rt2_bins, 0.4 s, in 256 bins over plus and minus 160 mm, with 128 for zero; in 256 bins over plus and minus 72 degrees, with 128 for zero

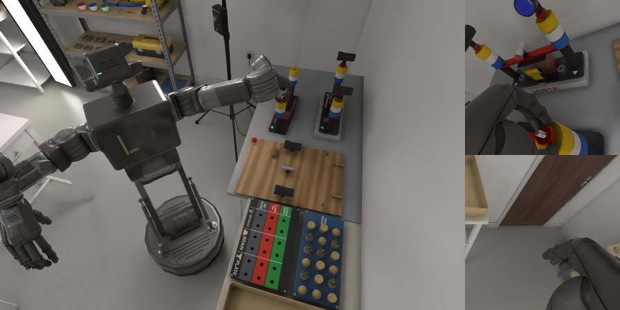R 380 -306 450, 0 0 -100, 100 0 0, 96, tips 15 -12 123, 21 106 124, 4 106 125, -13 107 122, -28 104 102. L 25 673 228, 1 0 -100, -23 -97 0, 25, tips 16 -27 124, 23 -66 125, 7 -68 125, -10 -41 56, -22 -41 51. Base. Camera 848 20 1126, -56 25 -79, 46 89 -5

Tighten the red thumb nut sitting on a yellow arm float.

0 129 127 128 128 128 128 0 128 128 128 128 128 128 128 128 128 128 128 128 128 128 128 129 127 128 127 128 193 187 128 128 128 128 128 128 127 128 128 128 128 128 128 128 128 128 128 128
